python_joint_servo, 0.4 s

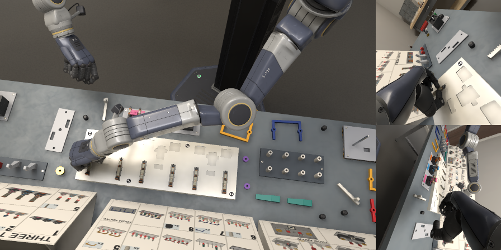R joints 76 69 -86 94 107 -60 -101, 506 -256 117, 58 9 -81, -11 99 3, 19, tips 16 23 107, 17 71 108, 6 44 74, -10 40 66, -21 39 60. L joints -9 65 -53 35 52 -50 -30, 666 -91 28, 19 12 -97, -50 86 0, 0, tips 18 -35 106, 19 -56 108, 7 -43 67, -10 -40 60, -21 -40 54. Torso joints 596. Base. Camera 705 274 1006, -30 -19 -93, -60 80 2
right.servo_j([1.329, 1.209, -1.504, 1.645, 1.873, -1.039, -1.764])
right.gripper.move(0.019)
right.move_thumb(0.016, 0.023, 0.107)
right.move_index(0.017, 0.071, 0.108)
right.move_middle(0.006, 0.044, 0.074)
right.move_ring(-0.010, 0.040, 0.066)
right.move_little(-0.021, 0.039, 0.060)
left.servo_j([-0.161, 1.140, -0.929, 0.614, 0.908, -0.869, -0.515])
left.gripper.move(0.000)
left.move_thumb(0.018, -0.035, 0.106)
left.move_index(0.019, -0.056, 0.108)
left.move_middle(0.007, -0.043, 0.067)
left.move_ring(-0.010, -0.040, 0.060)
left.move_little(-0.021, -0.040, 0.054)
torso.move(0.596)
base.move(0.000, 0.000, 0.000)

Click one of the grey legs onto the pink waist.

right.move_thumb(0.016, 0.024, 0.107)
right.move_middle(0.006, 0.044, 0.073)
right.move_ring(-0.010, 0.041, 0.065)
left.servo_j([-0.149, 1.161, -0.924, 0.648, 0.901, -0.914, -0.495])
left.move_thumb(0.018, -0.041, 0.104)
left.move_index(0.020, -0.050, 0.105)
left.move_middle(0.007, -0.043, 0.064)
left.move_ring(-0.010, -0.041, 0.057)
left.move_little(-0.021, -0.041, 0.051)
